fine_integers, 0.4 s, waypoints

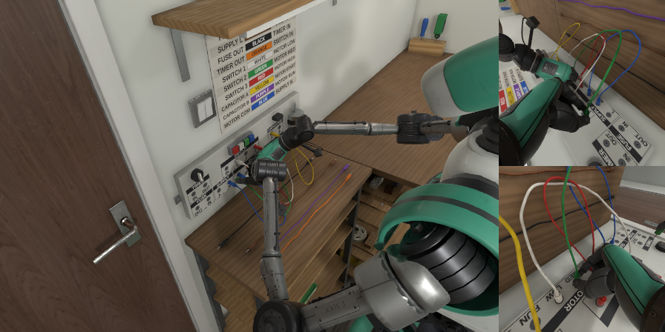R 652 -67 115, 83 -16 -53, -8 91 -41, 0, tips 17 37 124, 17 56 126, 7 45 64, -10 43 56, -22 41 52. L 566 103 193, 82 21 -53, -2 94 33, 1, tips 12 -33 126, 16 -54 126, 7 -44 65, -10 -42 58, -21 -41 53. Base. Camera 26 596 831, 56 -54 -63, -74 -66 -9
65158,-6692,11548,-3398,21265,-4126,0,1733,3661,12429,1656,5635,12569,668,4473,6386,-985,4288,5637,-2191,4121,5162,56561,10273,19316,1639,21509,3760,145,1226,-3279,12561,1618,-5398,12614,675,-4450,6530,-962,-4169,5838,-2142,-4086,5280,0,0,0

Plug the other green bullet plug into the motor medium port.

62080,-6855,12619,-3214,21323,-4145,897,1473,3002,12410,1537,6348,12538,570,4337,7330,-977,4111,6462,-2157,3980,5761,56560,9832,19309,1641,21515,3763,0,1542,-4568,12236,1685,-4796,12421,677,-4452,6506,-971,-4168,5847,-2111,-4087,5282,0,0,0
